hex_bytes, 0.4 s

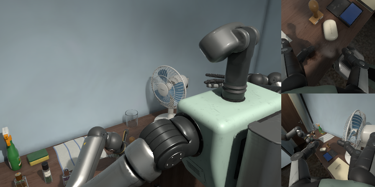R 333 477 1092, -99 8 7, 8 16 98, 50, tips 0 -35 145, 23 103 129, 0 33 146, -23 103 129. L -64 766 893, 25 80 55, 93 -3 -38, 75, tips 0 48 145, 23 -101 130, 0 -45 147, -23 -101 130. Camera 841, -1 43 90, 100 2 0

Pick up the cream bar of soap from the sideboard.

8008008008008008009AD80080080080080080080080080080080080094B8709DC8247E57D99B880077E7F380081C81D8008F97D980081C81D
